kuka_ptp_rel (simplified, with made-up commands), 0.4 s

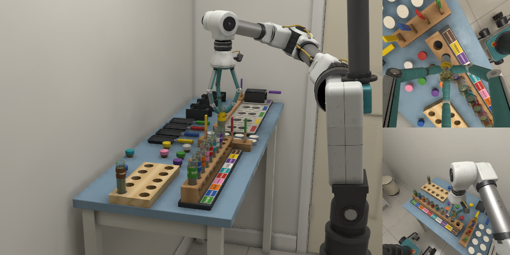R joints 126 69 -100 112 -73 103 108, 427 -290 1032, 0 0 -100, -44 90 0, 22, tips 0 -17 198, 14 9 199, -15 9 199. Torso joints 272. Base. Camera 96 1334 1467, 25 -92 -29, -97 -26 0

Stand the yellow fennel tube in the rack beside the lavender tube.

PTP_REL {A1 -2.44, A2 1.10, A3 -0.78, A4 1.64, A5 -2.14, A6 -2.52, A7 0.05}
GRIP(7.0)
